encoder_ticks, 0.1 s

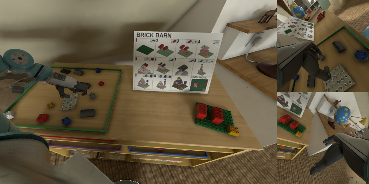R joints 19 82 27 138 77 -88 43, 455 -355 199, 0 0 -100, 100 0 0, 96, tips 15 -12 123, 21 106 124, 4 106 125. L joints 98 121 -95 119 123 -53 -65, 339 460 61, 1 -1 -100, -67 74 -1, 33, tips 16 -14 109, 16 -81 110, 6 -44 74. Torso joints 112. Base. Head 32 49. Camera 229 41 457, 56 35 -76, 53 -85 0
2267,2976,2350,3614,2929,1051,2543,96,15,-12,123,21,106,124,4,106,125,3162,3420,972,3406,3446,1442,1310,33,16,-14,109,16,-81,110,6,-44,74,112,0,0,2048,2413,2606

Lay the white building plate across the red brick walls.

2266,2978,2348,3614,2928,1053,2543,96,15,-12,123,21,106,124,4,106,125,3178,3444,937,3338,3473,1414,1233,34,16,-14,109,16,-81,110,6,-44,74,112,0,0,2048,2412,2606
